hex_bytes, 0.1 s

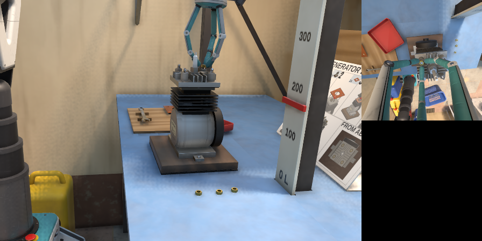R 69 104 908, -5 100 -6, -38 -7 -92, 18, tips 0 -15 200, 13 8 200, -13 8 200. Camera 1121, 1 29 96, 100 -5 0

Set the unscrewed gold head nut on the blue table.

7F77FE7FD8037F7ACBE4E800800800800800800800800800
